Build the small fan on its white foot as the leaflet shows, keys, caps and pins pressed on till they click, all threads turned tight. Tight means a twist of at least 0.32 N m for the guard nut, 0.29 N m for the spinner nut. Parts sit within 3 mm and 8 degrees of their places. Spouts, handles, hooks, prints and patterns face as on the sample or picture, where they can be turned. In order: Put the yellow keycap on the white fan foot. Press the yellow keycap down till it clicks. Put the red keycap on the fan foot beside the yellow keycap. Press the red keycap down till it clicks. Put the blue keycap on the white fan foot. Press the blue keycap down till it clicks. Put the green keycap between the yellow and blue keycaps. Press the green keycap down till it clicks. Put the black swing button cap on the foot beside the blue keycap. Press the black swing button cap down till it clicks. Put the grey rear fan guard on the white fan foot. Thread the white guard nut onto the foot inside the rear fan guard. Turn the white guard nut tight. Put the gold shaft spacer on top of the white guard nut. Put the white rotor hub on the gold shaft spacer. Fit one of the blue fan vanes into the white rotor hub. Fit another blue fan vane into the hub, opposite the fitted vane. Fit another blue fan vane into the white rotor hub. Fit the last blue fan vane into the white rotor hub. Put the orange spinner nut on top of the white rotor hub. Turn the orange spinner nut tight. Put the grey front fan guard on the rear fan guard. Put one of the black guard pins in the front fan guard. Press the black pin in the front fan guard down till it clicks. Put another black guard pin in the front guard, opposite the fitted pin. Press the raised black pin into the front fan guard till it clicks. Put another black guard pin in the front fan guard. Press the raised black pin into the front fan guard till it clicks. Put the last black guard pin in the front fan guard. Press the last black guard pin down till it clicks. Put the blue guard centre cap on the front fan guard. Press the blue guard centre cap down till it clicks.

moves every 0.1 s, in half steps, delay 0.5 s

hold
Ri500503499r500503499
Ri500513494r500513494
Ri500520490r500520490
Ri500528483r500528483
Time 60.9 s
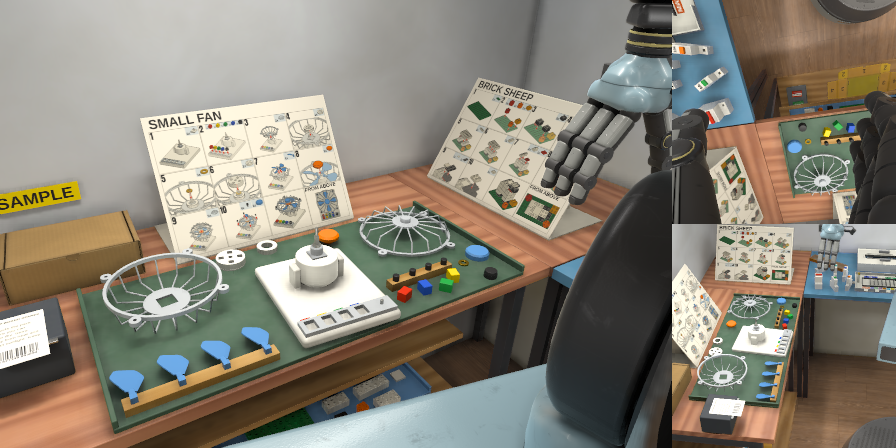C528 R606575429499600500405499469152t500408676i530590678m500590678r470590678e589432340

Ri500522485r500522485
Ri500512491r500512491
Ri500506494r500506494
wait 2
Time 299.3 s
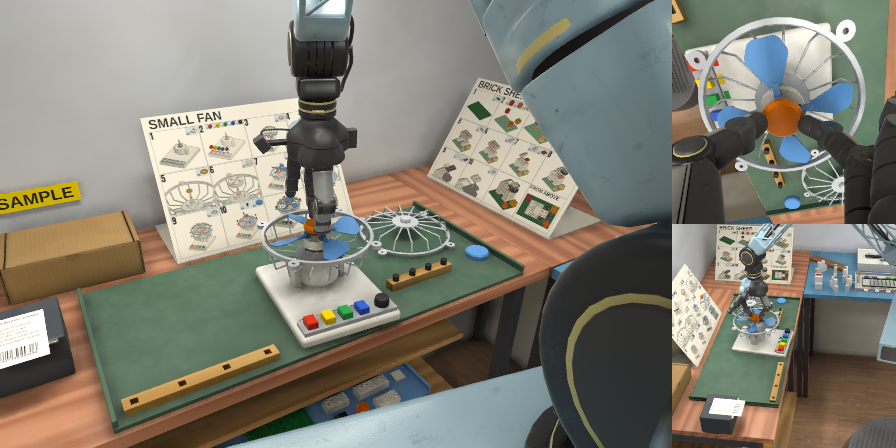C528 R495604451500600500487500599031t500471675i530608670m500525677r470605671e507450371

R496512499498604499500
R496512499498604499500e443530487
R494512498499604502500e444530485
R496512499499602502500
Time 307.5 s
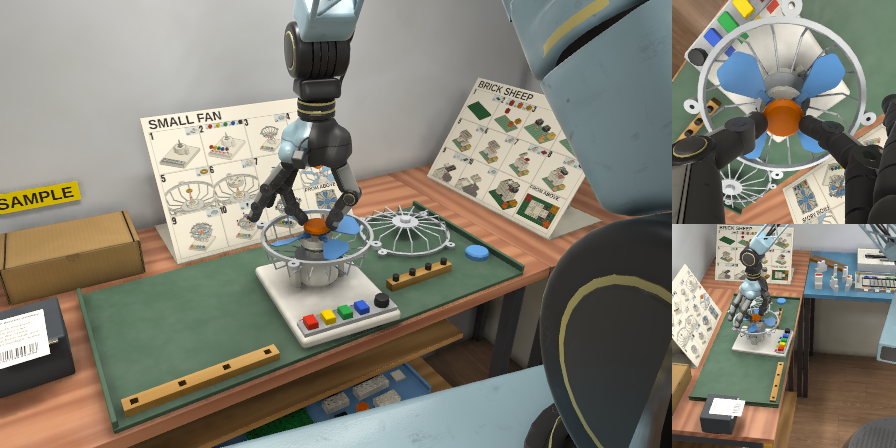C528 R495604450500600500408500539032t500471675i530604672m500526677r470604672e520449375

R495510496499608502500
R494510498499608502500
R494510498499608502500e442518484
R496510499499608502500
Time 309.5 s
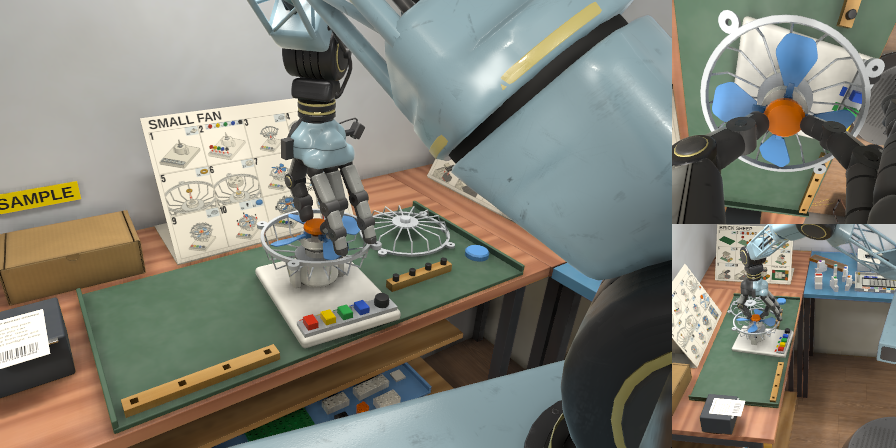C528 R495604450500600501557501418032t500472675i530604672m500527677r470604672e471466359

R498500499t500502500m500496500
R498490499498498499500t500501500m500499500
R498492499498478499500t500499500m500501500
R500494500500452500500
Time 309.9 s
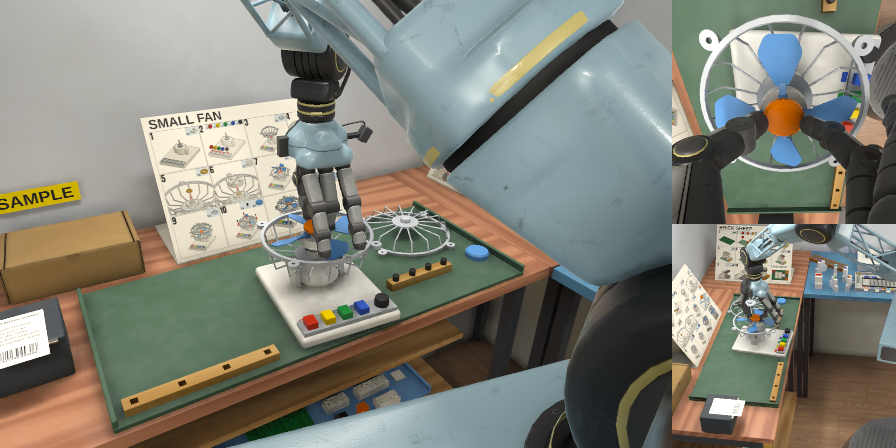C528 R495604450500600501542501409032t500471675i530604672m500527677r470604672e468468358

R502498499500428500500t500498500i500508495r500508495
R502498501500412500500t500498500i500514491m500502500r500514491
R500500500500404500500i500514490r500515490e540474514
R499500502500404500500i500511491r500513491
R500500500500402500500t500499500i500508493r500508493
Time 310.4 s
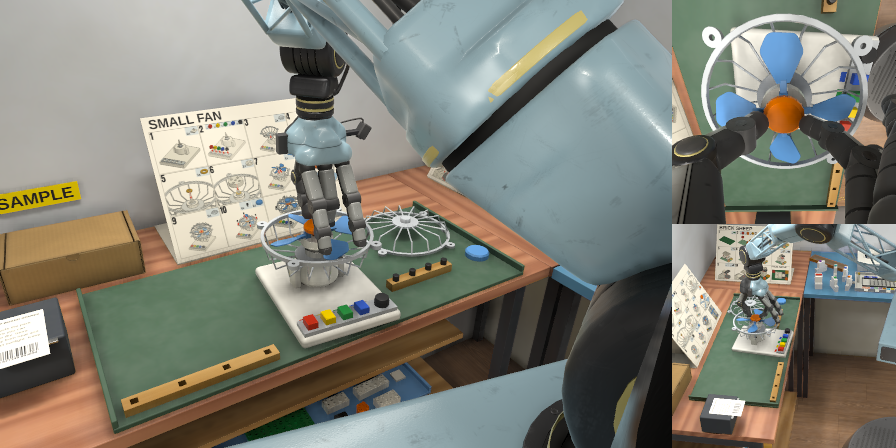C528 R494603450500600500547500412031t500472676i530604672m500526677r470604672e468467358

R500498500500400500500i500506495
R502498501500400500500r500503497
R500500500502400501500
R500500500500398500500
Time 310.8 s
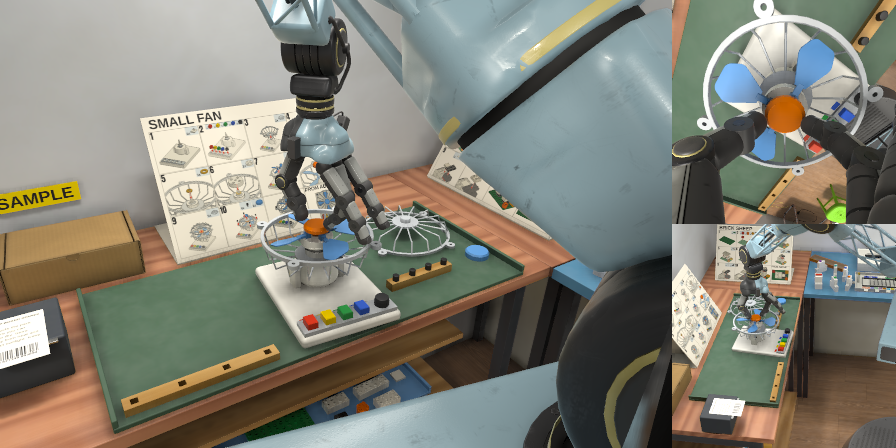C528 R494603450500600500588500453036t500469676i530616665m500528677r470616664e476462360

R500500500500398500500e544484513
R500500500500398500500
R500500500500396500500
R502498501500396500500
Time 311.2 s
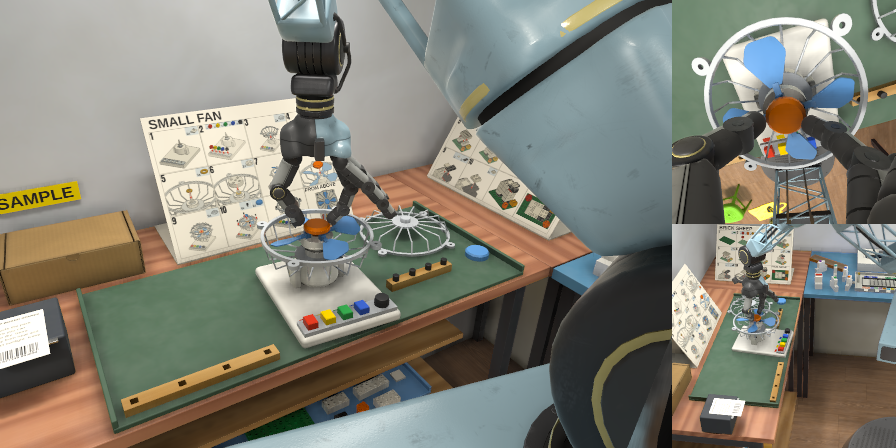C528 R494603450501600500597500523037t500469676i530624657m500529677r470623658e485457363

R502500501500394500500
R500500500500394500500
R500498500500394500500
R501498498500394500500
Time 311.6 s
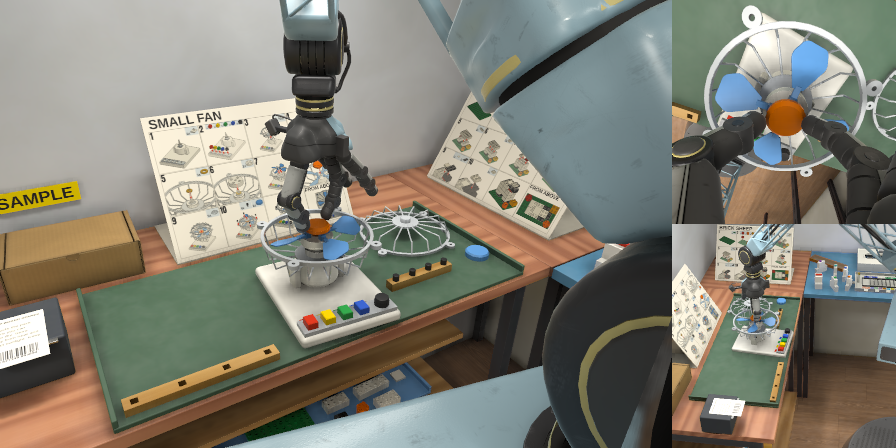C528 R494603450500600500557500582037t500469676i530624657m500529677r470624657e495453366

R501500498500394500500
R500500500500394500500e541496515
R500500500500394500500
R500500500500394500500
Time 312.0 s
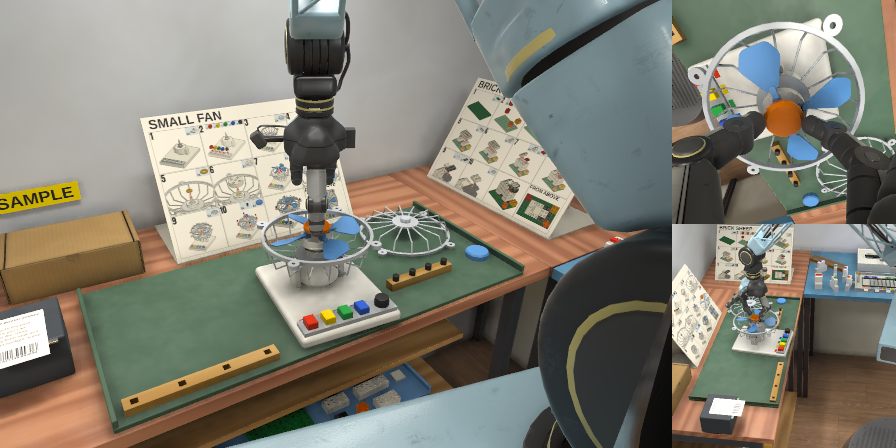C528 R494603450500600500483500599037t500469676i530624657m500529677r470624657e505450369

R502500501500394500500
R502500501500394500500
R501500498500394500500
R501502498501394498500
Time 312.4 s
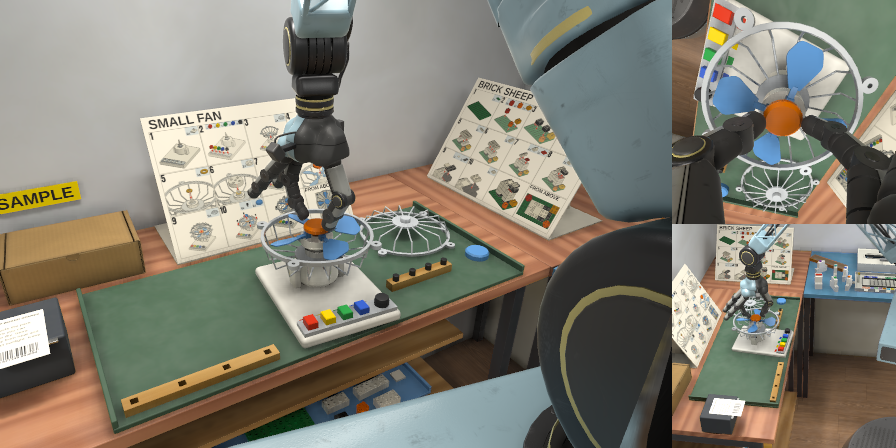C528 R494603450500600500419500559037t500469676i530624657m500529677r470624657e515449373

R502500501500394500500
R500500500500394500500
R502500501500394500500
R501500498500394500500
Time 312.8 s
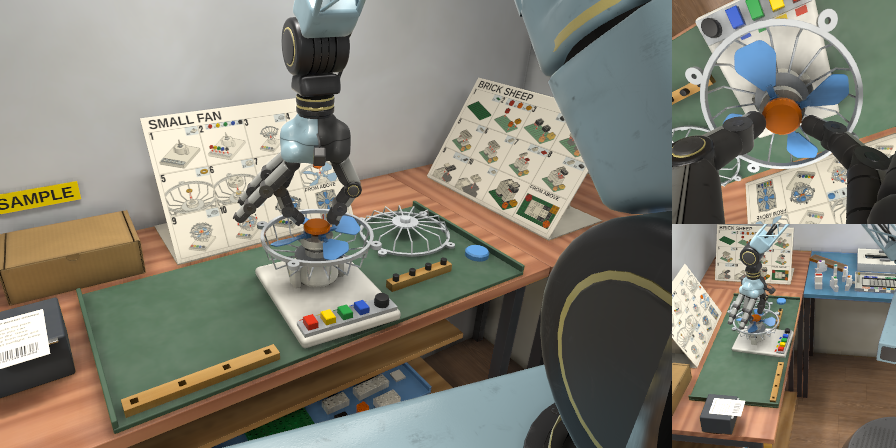C528 R494603450500600500401500486037t500469676i530624657m500529677r470624657e525449376

R500500500500396500500
R502502501500404500500e538514514
R502502501500420500500
R498500499500442500500
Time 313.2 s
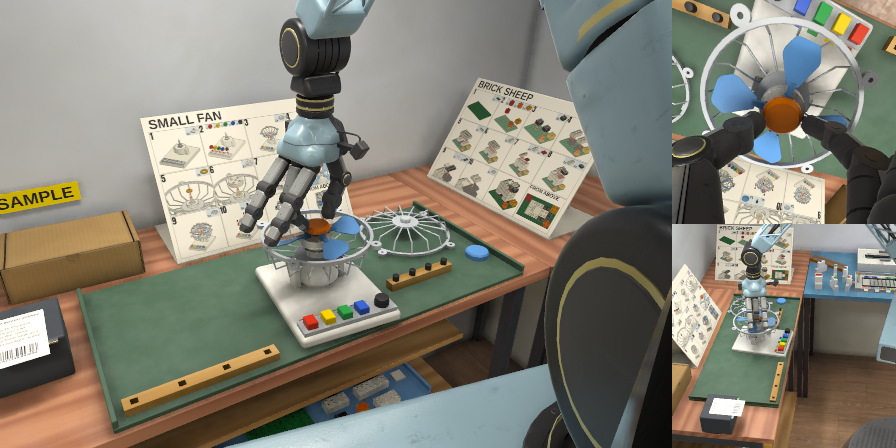C528 R494603450500600500439500421037t500469676i530624657m500529677r470624657e536450380

R500498500500470500500
R500500500
hold
hold
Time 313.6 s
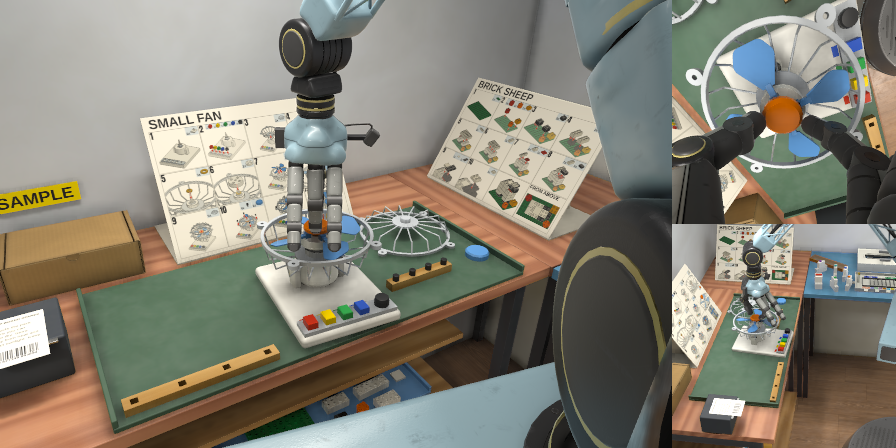C528 R495603450500600500508500400037t500469676i530624657m500529677r470624657e545453383

hold
hold
hold
R502500501
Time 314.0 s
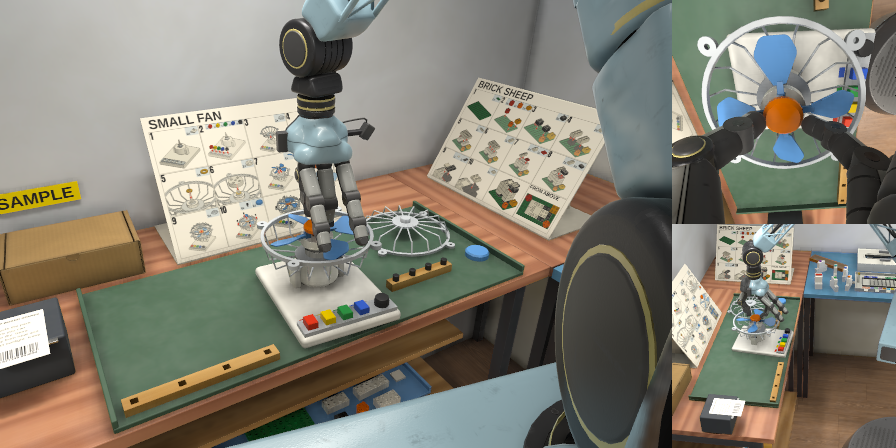C528 R494603450500600500535500406037t500469676i530624657m500529677r470624657e549454384

hold
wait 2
R500504500t500502500m500499500
R500510500t500505500m500496500
R500514500
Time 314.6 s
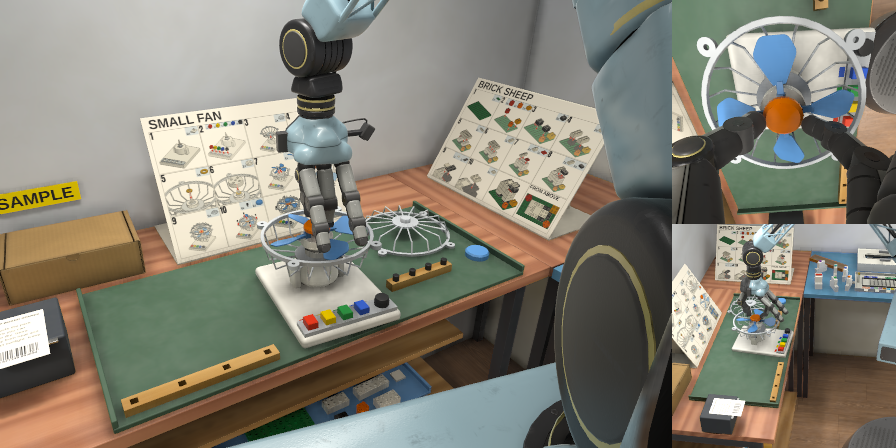C528 R494603450500600500534500406037t500469676i530624657m500529677r470624657e549454384

R498512499500504500500t500499500
R500510500500522500500t500501500r500500501
R500510500500548500500t500504499i500497503m500493499r500496504
R498510499500576500500i500493506r500493506
R498510499500596500500i500492506r500493506
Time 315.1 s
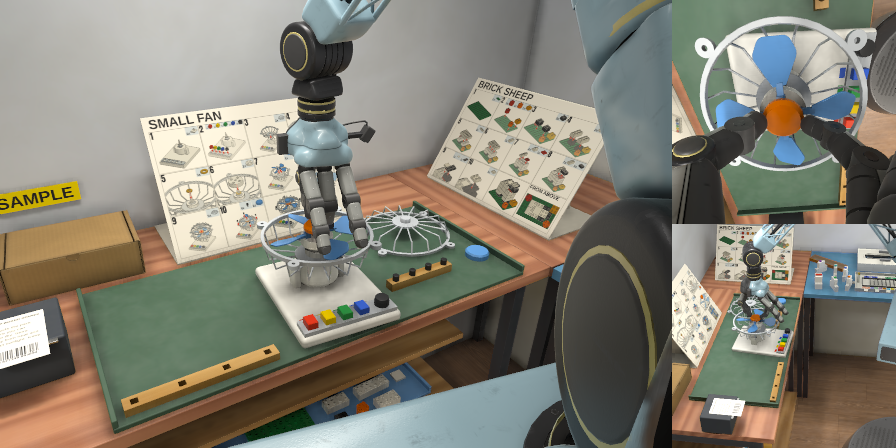C528 R495604450500600500534500406033t500471676i530624657m500527677r470624657e548455385

R498508499500606500500i500493506r500492506
R498508499499610502500i500493505r500492506
R499510498498610501500i500492505r500492506
R500508500498608501500i500497502r500493505
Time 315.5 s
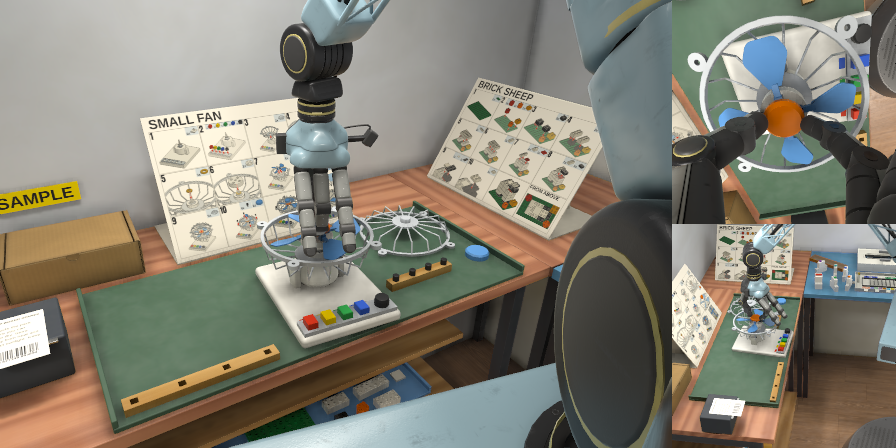C528 R494604450500600500512500401033t500471675i530623659m500528678r470623659e546454384

R498508499498608499500
R499508498500608500500
R499510498500608500500
R499510498499608502500e443500487
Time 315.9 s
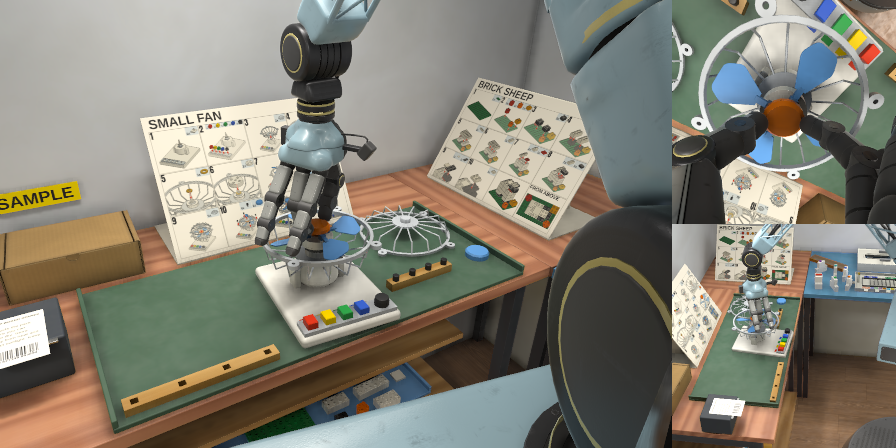C528 R494604450500600500441500419033t500471675i530613666m500527678r470613666e537452381

R498510499498608501500
R498510499498608501500
R499510498500610500500
R497510497500610500500
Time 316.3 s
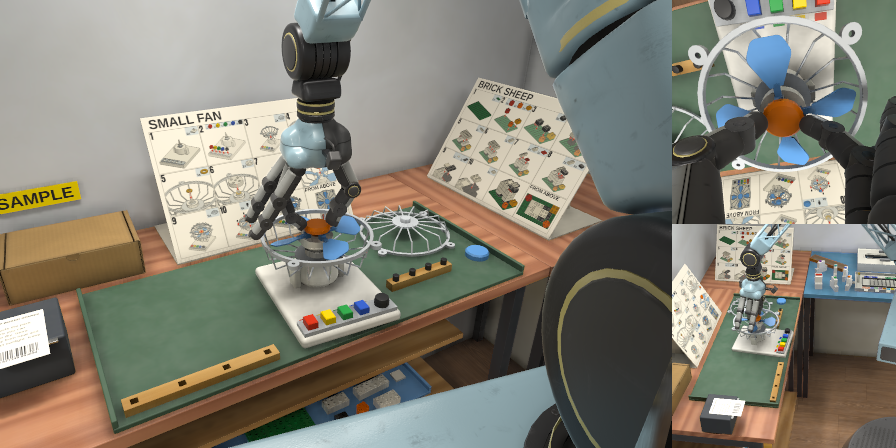C528 R494604450500600500402500483033t500471675i530609670m500527678r470608670e527450378

R497508497499608502500
R498510499499608502500
R496510499499608502500
R496508499500608500500
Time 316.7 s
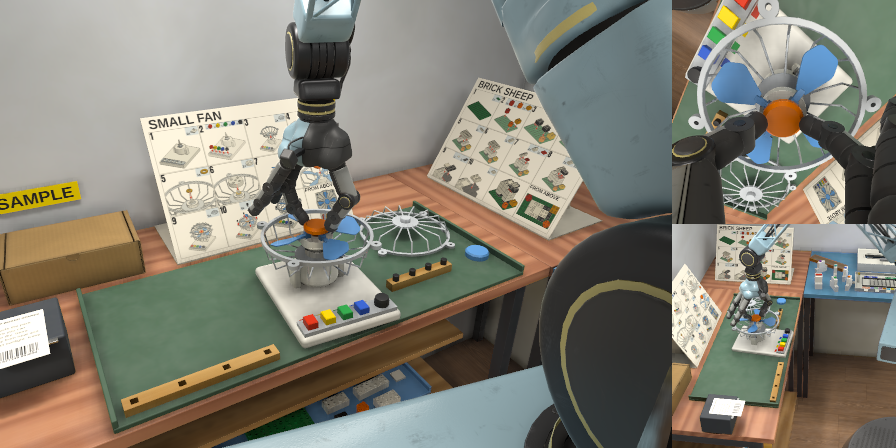C528 R495604450500600500417500556033t500470675i530609670m500527678r470608670e517450375

R497510497500608500500e440518484
R497510497499608502500e440520484
R496510499499606502500e444522485
R496510499498604499500e447522488
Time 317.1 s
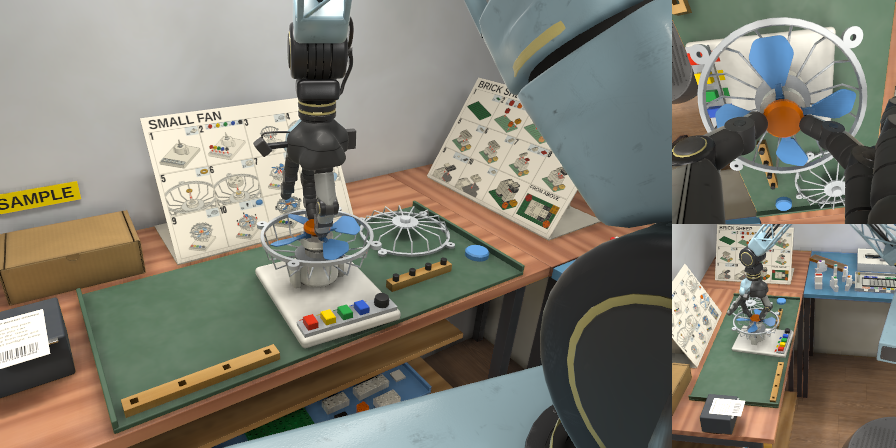C528 R495604450500600500480500598033t500471675i530609670m500527678r470608670e507451371

R496510499498604499500e449524489
R496510499500604500500e450526487
R498510499499604502500e448528486
R498510499499604502500e447530488
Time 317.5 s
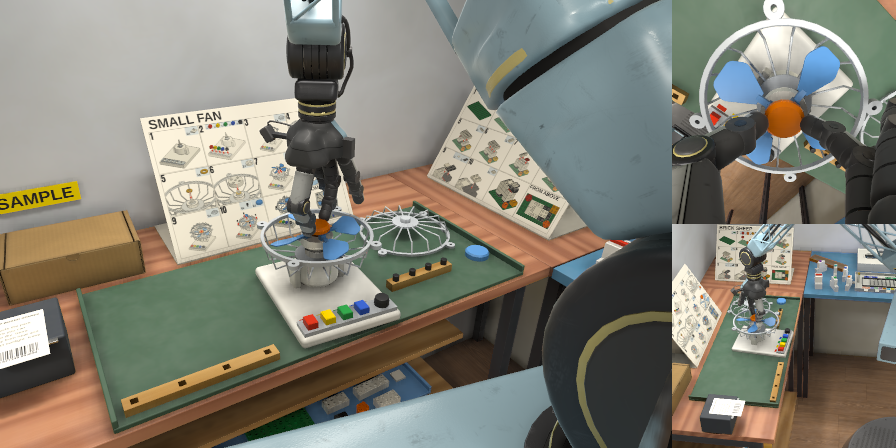C528 R495604450500600500554500584033t500471675i530609670m500528678r470608670e496453367

R496510499500602500500
R496510499498600499500
R496510499498598501500
R498510499499598502500
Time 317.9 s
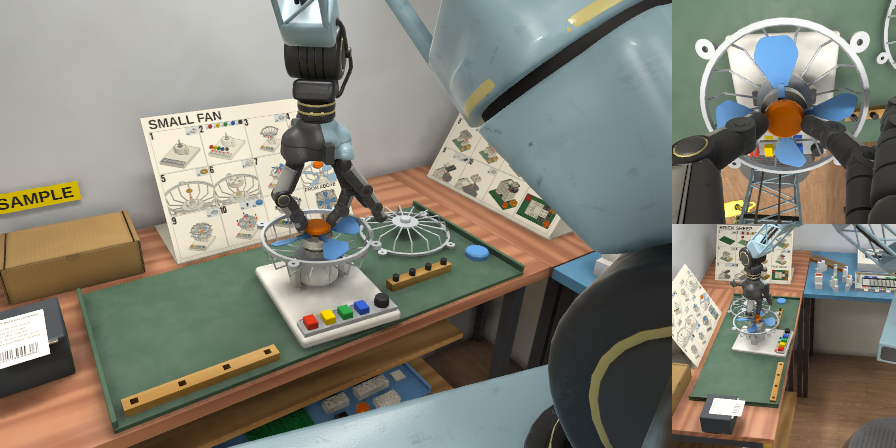C528 R495604450500600500597500526033t500472675i530609670m500528678r470608670e486457364

R499510498500592500500
R497510497500578500500
R496510499500558500500
R498510499499530502500
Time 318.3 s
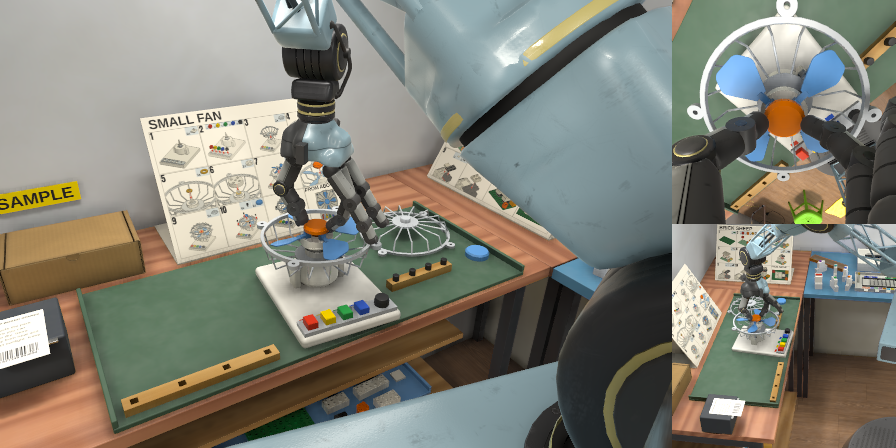C528 R495604450500600500590500456033t500472675i530609670m500528678r470608670e476463361

R498510499499510502500
hold
hold
R496500499t500502500i500502498m500496499e493506496
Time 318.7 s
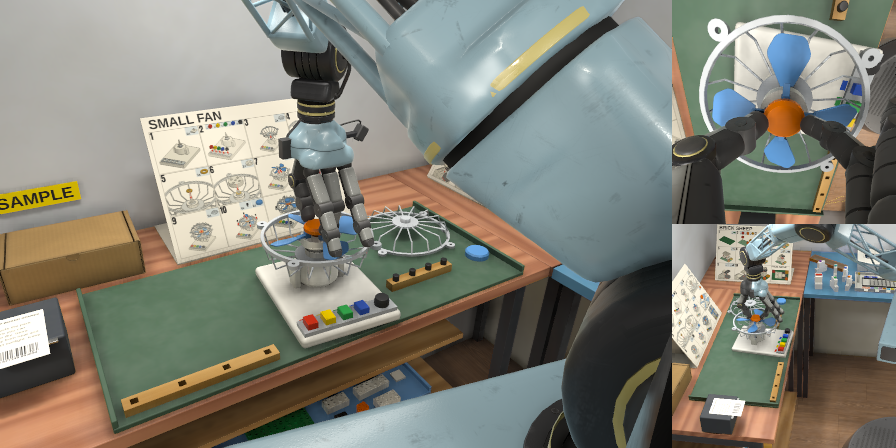C528 R495604450500600500549500413033t500471675i530609670m500528678r470608670e468468359

R498490499500496500500t500501500i500501500m500499500e494500492
R498492499500476500500t500499500m500501500e506490495
R498494499500454500500i500502499e520480504
R502498501501428498500t500498500i500505496r500505497
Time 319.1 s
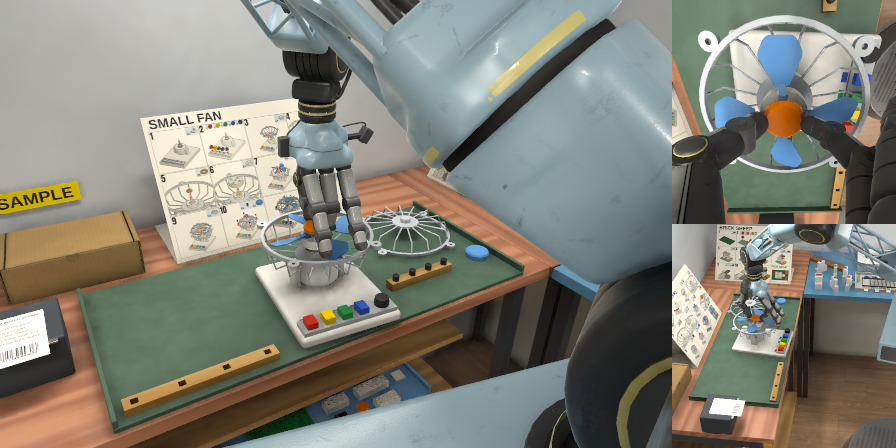C528 R495604450500600500541500409033t500471675i530609670m500528678r470608670e467469359

R500498500501412498500t500498500i500510493m500501500r500511492
R500500500500404500500i500511491r500511492
R500500500500404500500i500511492r500510492
R502500501500402500500i500507494r500509492
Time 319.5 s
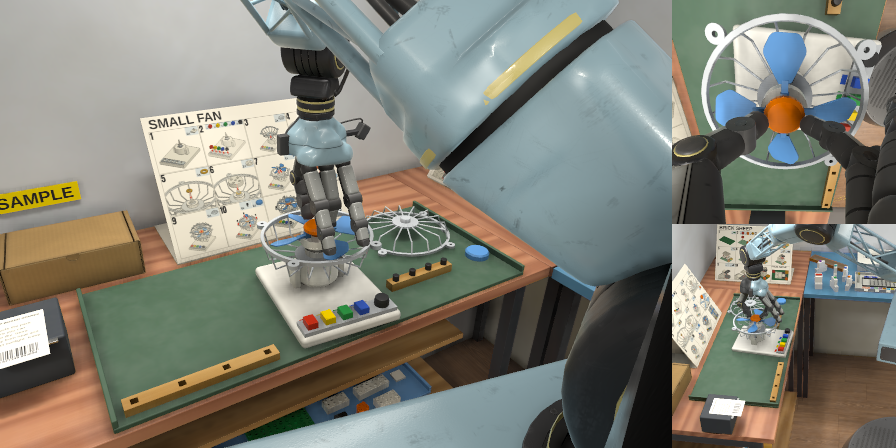C528 R494603450500600500551500414033t500471676i530608670m500528678r470608670e467468358

R500498500500400500500i500505496r500505496
R500498500500400500500r500504496e544476513
R502500501500400500500i500501499
R500500500500398500500
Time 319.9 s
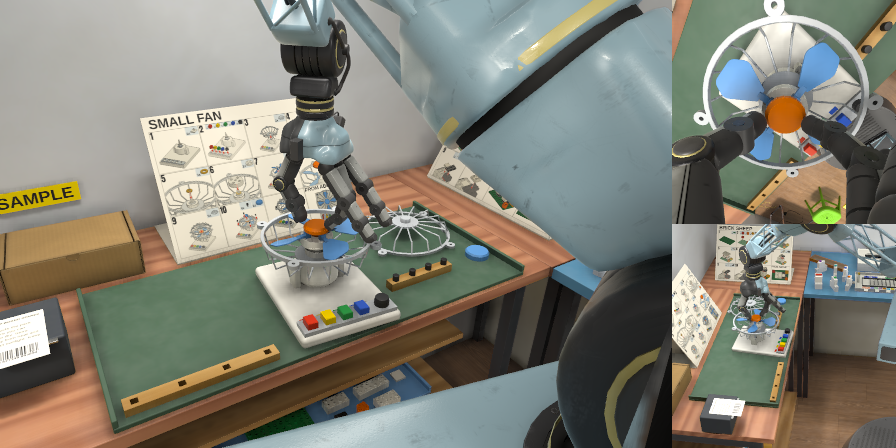C528 R494603450500600500592500461036t500469676i530618663m500529678r470617664e475463360

R500500500500398500500
R500498500500398500500
R500500500500396500500
R500500500500394500500e546486514
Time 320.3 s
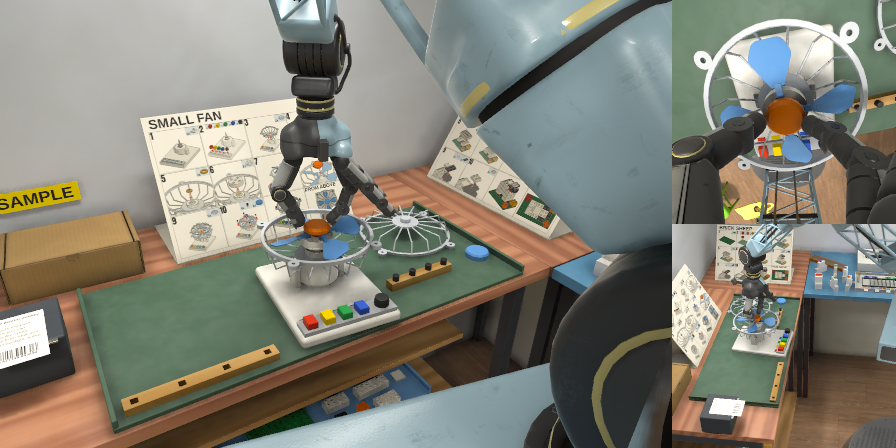C528 R494603450500600500595500531036t500469676i530625657m500529678r470623659e484457363

R500500500500394500500
R500500500500394500500
R500498500500394500500
R502498501500394500500
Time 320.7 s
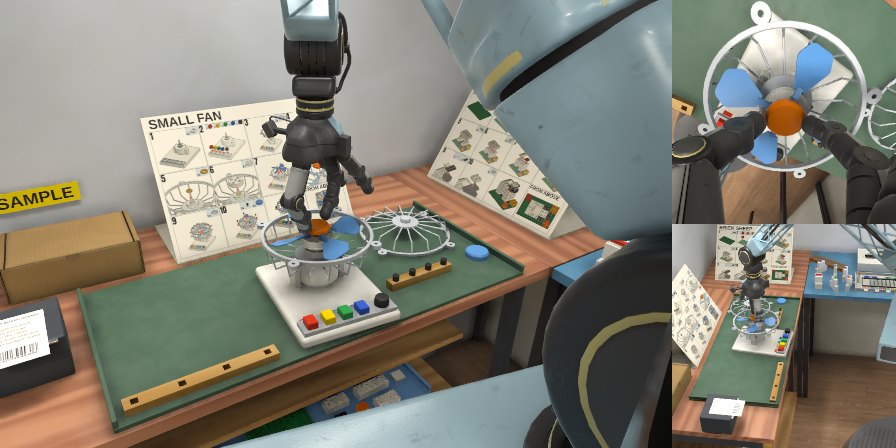C528 R494603450500600500549500587036t500469676i530624657m500529678r470625657e494453366

R501500498500394500500
R501502498500394500500
R500500500500394500500
R500498500500394500500e542500513
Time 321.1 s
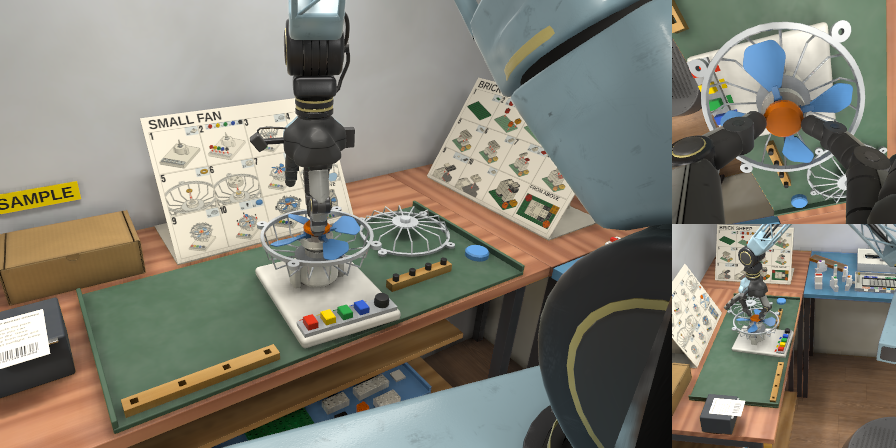C528 R494603450500600500474500597036t500469676i530624657m500529678r470625657e504451369

R500500500500394500500
R501500498500394500500
R502500501500394500500
R502500501500394500500
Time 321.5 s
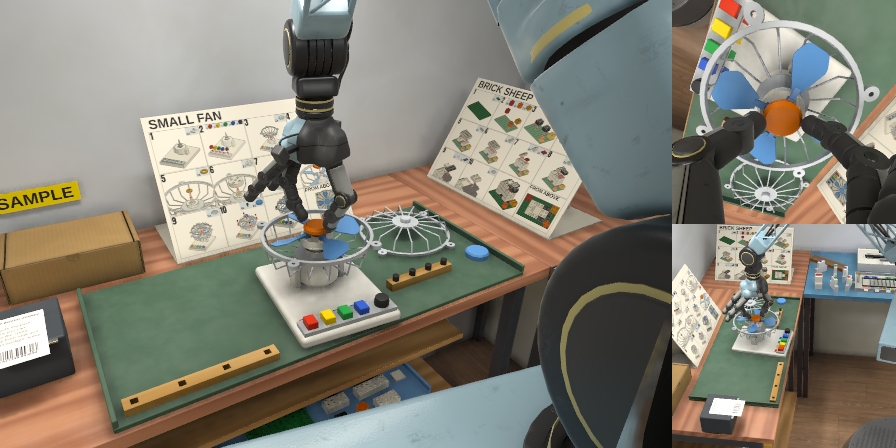C528 R494603450500600500414500551036t500469676i530624657m500529678r470625657e515449373

R500502500501394498500
R502500499501394498500
R502500499500394500500
R502500501500394500500
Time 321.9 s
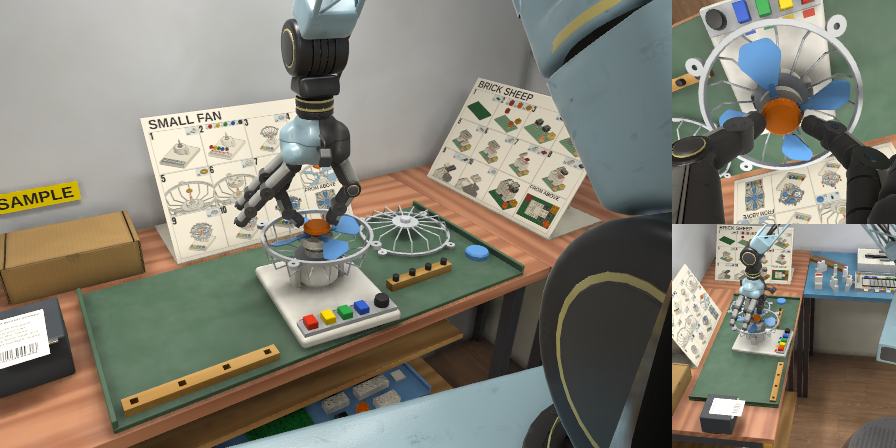C528 R494603450500600500403500476036t500469676i530624657m500529678r470625657e524449376

R500500500500394500500
R500500500500402500500
R500500500500420500500e531512514
R502500501500444500500
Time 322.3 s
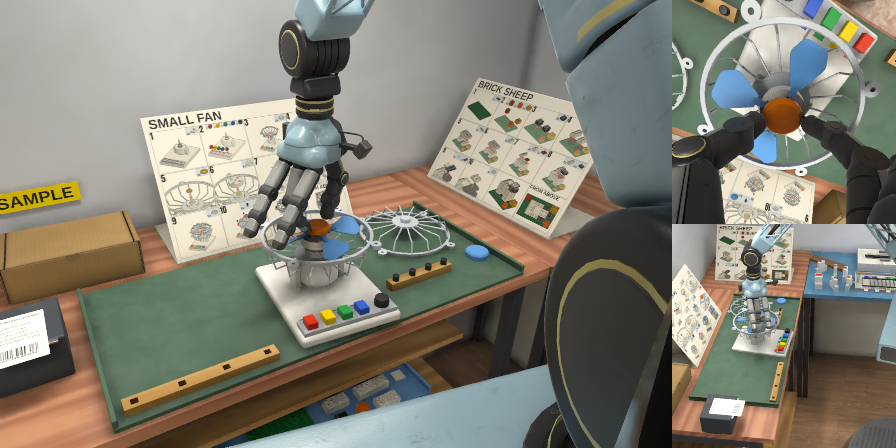C528 R494603450500600500447501415037t500469676i530624657m500529678r470625657e534450379

R498500499500472500500
hold
hold
R500504500
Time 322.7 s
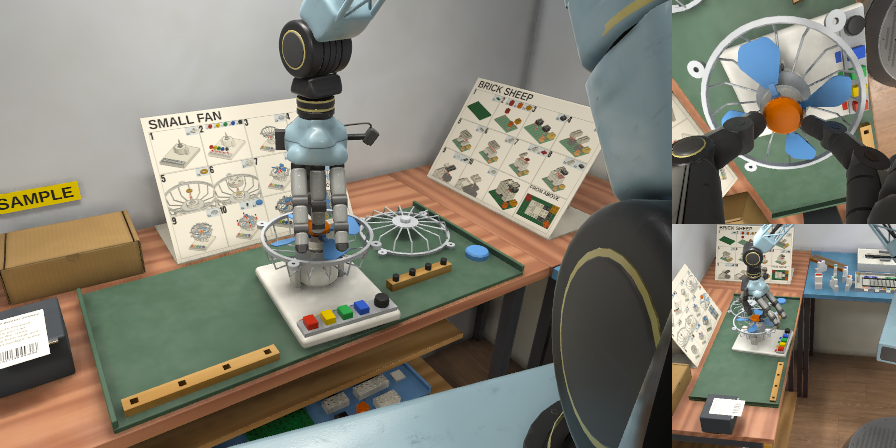C528 R495603450500600500517500401037t500469676i530624657m500529678r470625657e545453383

R502508501t500504500m500496500
R502514501
R500514500500504500500t500504500m500496500
R500510500500524500500t500501500r500499501
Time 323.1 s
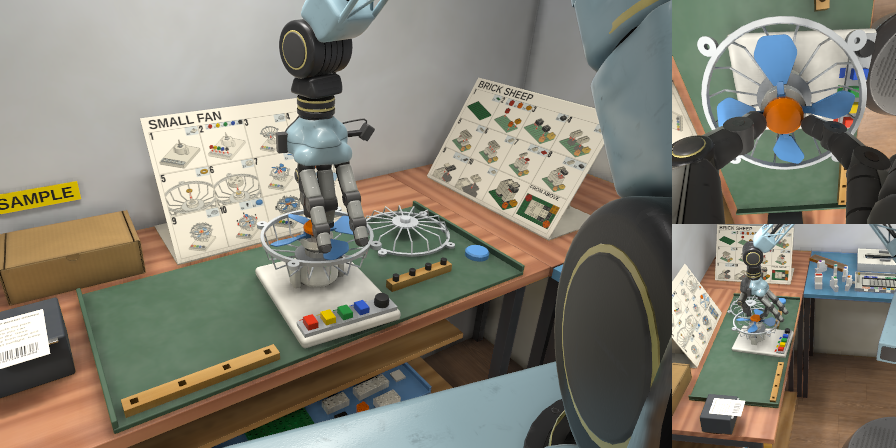C528 R494603450500600500535500406037t500469676i530624657m500529678r470625657e548454384

R500510500500548500500t500504499i500495504m500493498r500495504
R498510499500576500500i500493506r500493506
R498510499500596500500i500493506r500492506
R498508499498606501500i500492506r500492506
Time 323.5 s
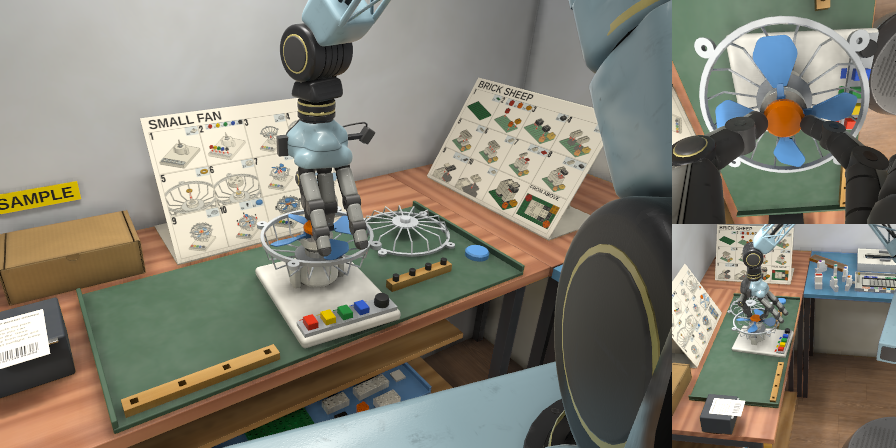C528 R494604450500600500535500406034t500471676i530624657m500528678r470625657e548455385

R500508500498610501500i500492506r500492506
R500508500500610500500i500492506r500493505
R499508498500608500500i500492505r500493505
R499508498500608500500r500492505e444496485
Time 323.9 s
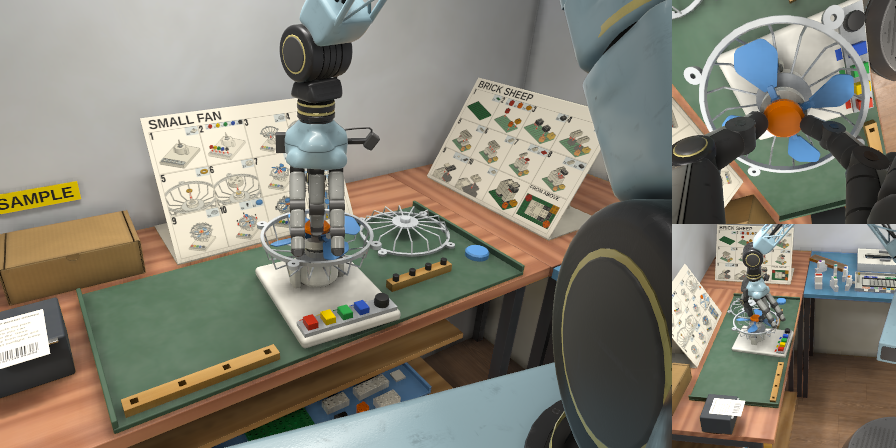C528 R494605450500600501495501400033t500471675i530620661m500527677r470620661e543453383

R498508499499608502500e444498485
R498508499499608502500i500497502e444500485
R498508499498608501500
R498508499498610501500
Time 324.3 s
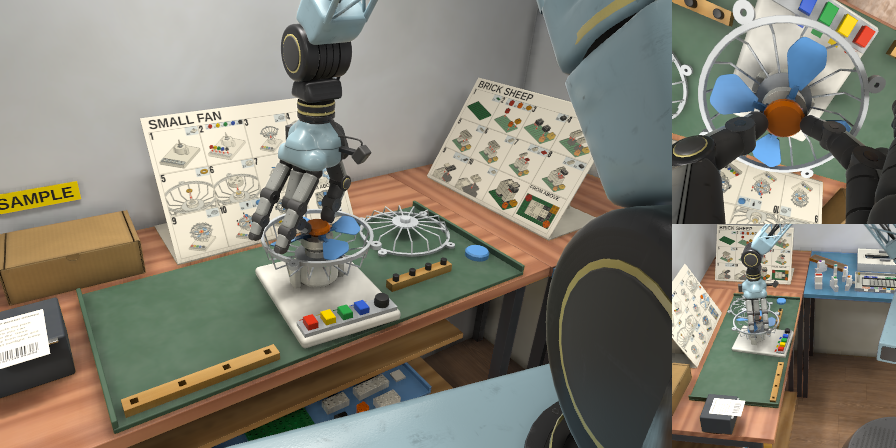C528 R494605450500600500427500432033t500471675i530611668m500527677r470611668e534451380

R498508499499610502500
R499508498500608500500
R499508498500608500500
R496508499499608502500
